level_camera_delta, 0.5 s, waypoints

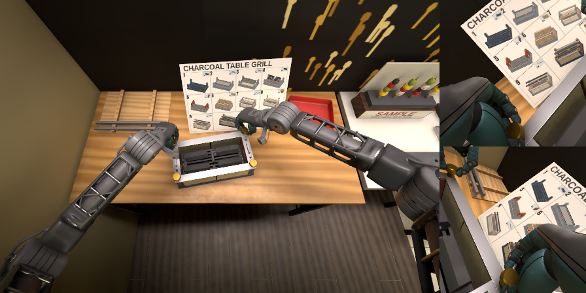R 98 694 378, -1 100 2, -71 -2 71, 20, tips 14 29 124, 24 65 125, 6 64 125, -10 40 60. L -176 695 325, 0 100 2, -12 2 -99, 20, tips 15 -29 124, 24 -64 125, 6 -65 125, -10 -42 58. Base. Head 1 66. Camera 824, 0 91 40, 100 0 0

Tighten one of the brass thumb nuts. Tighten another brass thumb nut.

R499500500501585501485t503517495i499492498m500491497r500501497 L500500501500581500485t501482494i499509497m500507497r500500499 B500500500 E500500
